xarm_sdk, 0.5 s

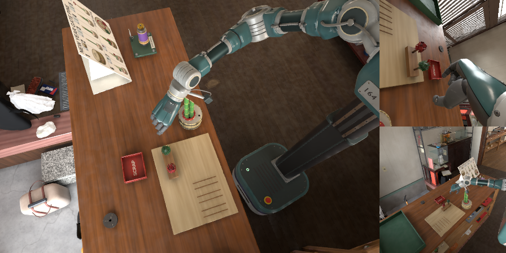R 558 -339 160, 28 -19 -94, 77 63 10, 33, tips 15 13 125, 15 80 126, 6 43 74, -9 41 66, -22 39 60. Base. Camera 655 35 968, -21 -36 -91, -88 48 1
arm.set_servo_cartesian([558.3, -338.9, 159.9, 173.8, 18.5, 127.1])
arm.set_gripper_position(296)
arm.move_thumb(14.9, 13.4, 124.5)
arm.move_index(15.2, 80.5, 125.5)
arm.move_middle(6.3, 43.4, 74.3)
arm.move_ring(-9.5, 40.7, 66.0)
arm.move_little(-21.5, 39.1, 59.6)
base.move(0.0, 0.0, 0.0)

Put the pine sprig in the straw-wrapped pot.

arm.set_servo_cartesian([567.6, -260.3, 125.0, 178.8, 35.8, 137.9])
arm.set_gripper_position(300)
arm.move_thumb(15.0, 13.6, 124.5)
arm.move_index(15.2, 80.7, 125.5)
arm.move_middle(6.3, 43.4, 74.9)
arm.move_ring(-9.5, 40.7, 66.1)
arm.move_little(-21.3, 38.8, 59.8)
